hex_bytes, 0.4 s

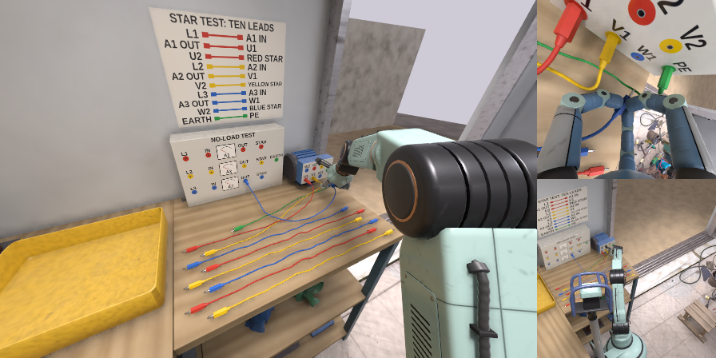R 268 401 641, 5 79 61, 90 -31 32, 7, tips 0 -14 133, 6 4 131, -10 8 133. Base. Head -24 30. Camera 1307, 0 51 86, 100 0 0

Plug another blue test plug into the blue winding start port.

85381575C9278C27E0FFF800800800800800800800800800800800800800800
